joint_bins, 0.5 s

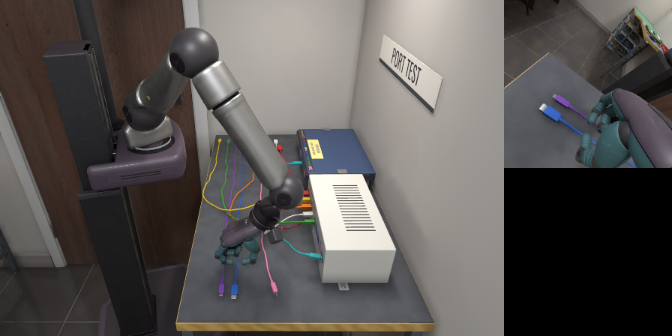R joints 64 54 14 92 146 -72 -15, 231 -375 30, 0 0 -100, -96 27 0, 6, tips 18 32 107, 18 63 108, 7 43 74, -10 40 66, -22 39 60. Torso joints 696. Base. Camera 104 -1018 710, 21 82 -52, 97 -26 -1

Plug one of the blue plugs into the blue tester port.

130 135 126 121 127 129 126 17 128 128 128 128 128 128 128 128 128 128 128 128 128 128 128 128 128 128 128
